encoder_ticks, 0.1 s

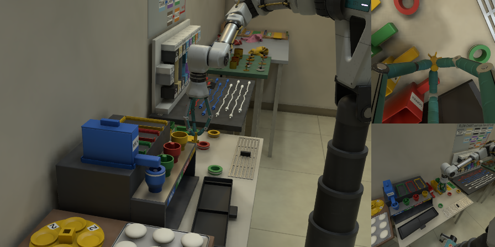R joints 70 71 -105 122 64 -66 -35, 418 -341 118, 0 0 -100, -5 100 0, 8, tips 0 -8 199, 10 6 199, -9 6 199. Torso joints 461. Base. Camera 765 1079 742, -20 -91 -37, -98 20 3
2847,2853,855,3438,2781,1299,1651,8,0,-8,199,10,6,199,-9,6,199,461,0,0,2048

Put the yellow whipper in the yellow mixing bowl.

2900,2807,899,3467,2844,1214,1692,0,0,-1,196,1,1,195,1,0,196,461,0,0,2048
